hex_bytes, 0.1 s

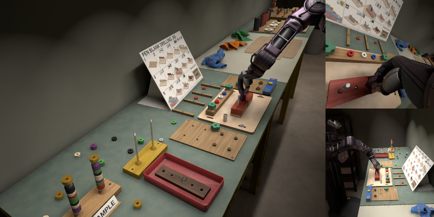R 331 510 983, 2 100 0, -25 1 97, 13, tips 13 25 104, 20 51 105, 5 51 105, -9 35 47, -18 36 43. Base. Camera 588, -2 51 86, 100 5 0

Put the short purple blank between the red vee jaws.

8007FF81080880D7F1FFF800800800800800800800800800800800800800800800800800800
